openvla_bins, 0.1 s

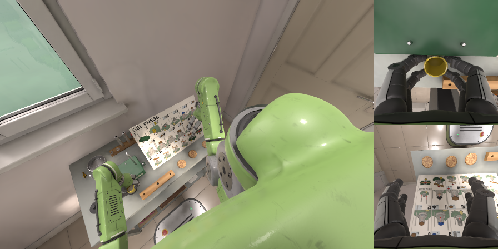R 79 4 726, 0 60 80, -79 49 -36, 126, tips 18 -74 147, 18 74 147, -18 74 147, -18 -74 147. L -307 338 714, 0 59 81, 78 -50 37, 33, tips 19 24 146, 18 -25 146, -18 -25 146, -18 24 146. Base. Camera 814, 0 -59 -80

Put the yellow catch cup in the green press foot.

128 128 128 128 128 128 255 128 128 128 128 128 128 128 128 128 128 128 128 128 128 128 128 128 128 72 128 128 128 128 126 128 128 128 128 128 130 128 128 128 128
